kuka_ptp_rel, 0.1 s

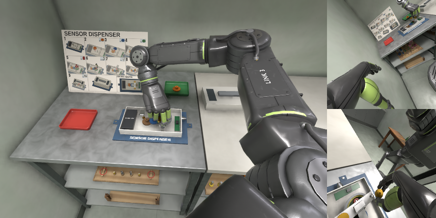R joints 100 46 -110 87 125 -102 -131, 405 -267 903, 1 0 -100, -98 18 -1, 20, tips 15 28 124, 23 64 125, 6 63 126, -10 42 57, -21 41 52. L joints -18 69 70 122 107 -107 -7, 268 415 1075, 0 0 -100, -85 53 0, 96, tips 15 12 123, 21 -106 124, 4 -106 125, -13 -107 122, -28 -104 102. Torso joints 369. Base. Head -36 45. Camera 87 -46 1340, 57 -41 -71, -59 -81 0

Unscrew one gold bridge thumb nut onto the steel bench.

R: PTP_REL {A1 0.92, A2 2.08, A3 -0.95, A4 2.09, A5 1.98, A6 4.53, A7 6.01}
R: GRIP(4.7)
L: PTP_REL {A1 -0.01, A2 -0.07, A3 -0.01, A4 0.02, A5 -0.04, A6 0.00, A7 -0.05}
